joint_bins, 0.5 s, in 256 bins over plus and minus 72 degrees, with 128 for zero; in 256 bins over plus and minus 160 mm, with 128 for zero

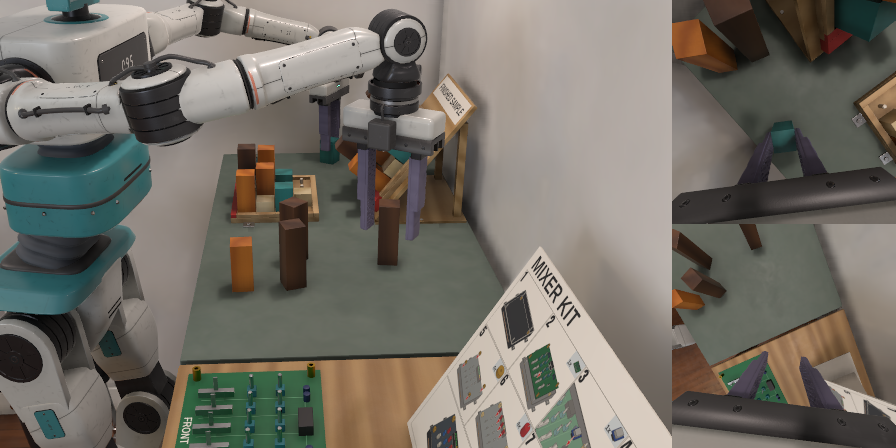R joints 100 24 -85 50 -89 103 -42, 606 -234 229, 0 0 -100, 93 -36 0, 58. L joints 101 81 -116 70 -83 77 -32, 397 630 49, 1 0 -100, -32 -95 0, 37. Torso joints 395. Camera 663 -1207 675, -12 90 -42, 99 14 1

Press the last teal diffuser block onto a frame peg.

128 128 128 128 128 128 128 116 133 132 131 137 123 134 138 54 128
